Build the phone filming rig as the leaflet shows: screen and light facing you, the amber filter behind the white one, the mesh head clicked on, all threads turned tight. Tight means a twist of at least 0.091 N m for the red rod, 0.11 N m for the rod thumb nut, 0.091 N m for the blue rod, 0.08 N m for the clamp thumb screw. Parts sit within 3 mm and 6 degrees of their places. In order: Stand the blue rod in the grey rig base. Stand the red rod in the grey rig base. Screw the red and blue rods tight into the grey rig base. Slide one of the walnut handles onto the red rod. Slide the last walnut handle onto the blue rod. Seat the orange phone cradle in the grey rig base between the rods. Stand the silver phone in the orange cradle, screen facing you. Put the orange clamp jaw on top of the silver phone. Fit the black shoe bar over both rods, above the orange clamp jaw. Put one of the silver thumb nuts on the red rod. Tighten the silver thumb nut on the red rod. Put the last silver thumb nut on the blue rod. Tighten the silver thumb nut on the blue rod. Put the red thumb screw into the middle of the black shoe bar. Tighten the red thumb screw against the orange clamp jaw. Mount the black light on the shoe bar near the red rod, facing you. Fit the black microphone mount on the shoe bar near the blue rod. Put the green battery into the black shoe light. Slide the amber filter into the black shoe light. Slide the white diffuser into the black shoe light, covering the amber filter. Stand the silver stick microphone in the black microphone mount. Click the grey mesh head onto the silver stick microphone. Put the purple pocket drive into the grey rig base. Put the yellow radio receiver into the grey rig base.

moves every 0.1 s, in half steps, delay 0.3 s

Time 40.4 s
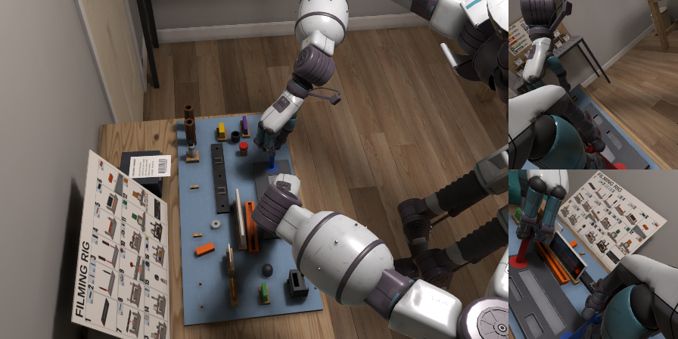C553 R516765472493600495415492448003t521546652i534570654m508568654e569694601 L521764419501600509481509402003t522453653i534431655m509429655e596697313

R499498494504610499500e410516368 L495500505498610498500e410486599
R499498492504616499500e416526356 L497500505498616498500e413478605
R499498494506598501500e436528381 L497500505496598499500
R499498496506554501500 L499498504496554499500
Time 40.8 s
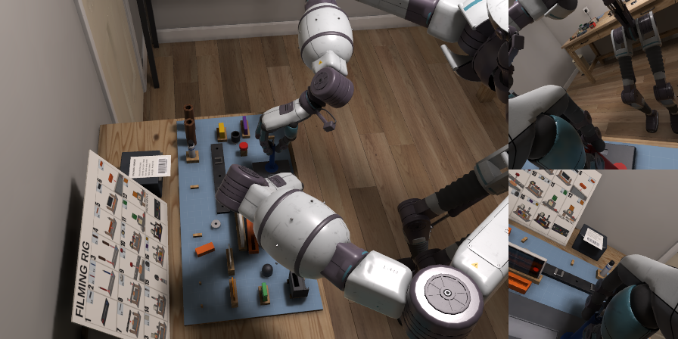C553 R516765471492600500404493526003t521546653i534570654m508568654e551698578 L521764419506600506416509446003t522453653i534431655m509429655e574698333

L500498502
hold
Lt499492497i499504498m500505498
Rt502508498m500497499 Lt500496499i500502499m500503499
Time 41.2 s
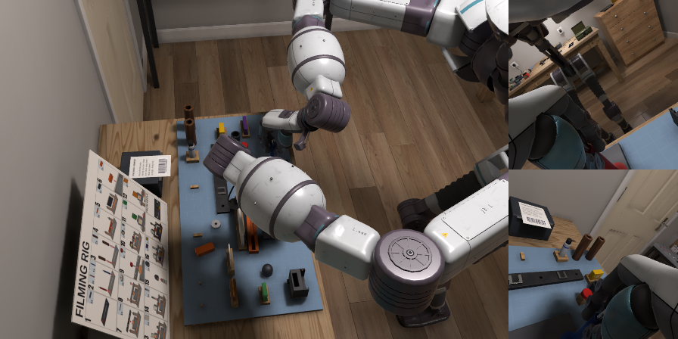C553 R516765470494600504425492565003t521546652i534570654m508568654e543702564 L520764419509600502401509487003t522453653i534431655m509428655e566696343

R500498500500498500500t501503499i499499500m501501500e500484500 Lt500499500i500501500m500501500
R500498500500496500500t501496500i500504500m501506500e500474502 L500498498500498500500t500501500i500499500m500499500
R500498500500496500500t501494501i500506501m501508501e500472500 L500500498500496500500
R500498502500476500500t501494501i500506500m500508501e510468525 L502500498500474500500i499499500m500499500
